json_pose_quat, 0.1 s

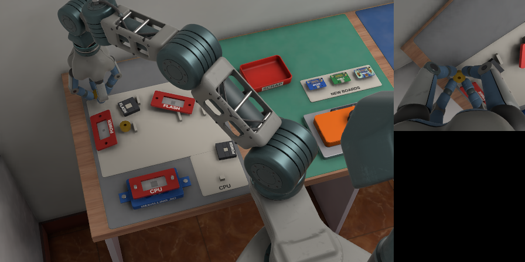R 701 -102 894, 2 0 -100, -87 49 -2, 22, tips 0 -21 157, 20 0 157, 0 20 158, -21 0 157. Camera -20 461 1941, 35 -47 -81, -82 -58 -1
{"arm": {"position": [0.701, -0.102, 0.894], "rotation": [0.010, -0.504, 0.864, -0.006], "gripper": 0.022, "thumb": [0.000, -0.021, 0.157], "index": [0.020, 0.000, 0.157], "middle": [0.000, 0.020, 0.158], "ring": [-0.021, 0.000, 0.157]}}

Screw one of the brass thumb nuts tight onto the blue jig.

{"arm": {"position": [0.681, -0.089, 0.919], "rotation": [0.055, -0.537, 0.841, -0.035], "gripper": 0.007, "thumb": [0.000, -0.013, 0.154], "index": [0.008, 0.000, 0.152], "middle": [0.000, 0.007, 0.152], "ring": [-0.010, 0.000, 0.152]}}
